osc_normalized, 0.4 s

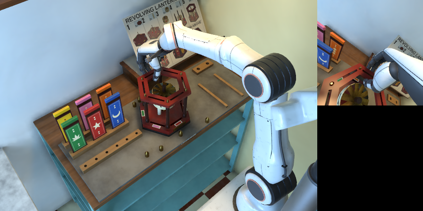R 698 -46 210, -2 -1 -100, 100 0 -2, 34, tips 22 39 176, 33 94 178, 9 94 178, -14 57 83, -29 55 77. Base. Camera -92 539 1129, 52 -41 -75, -64 -77 -2

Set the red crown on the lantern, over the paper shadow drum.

[-0.001, -0.003, 0.000, 0.000, 0.000, 0.000, 0.43, -0.012, -0.173, 0.047, 0.009, 0.093, 0.022, 0.003, 0.092, 0.029, 0.000, 0.000, 0.000, -0.007, 0.003, 0.000, 0.000, 0.000, 0.000]
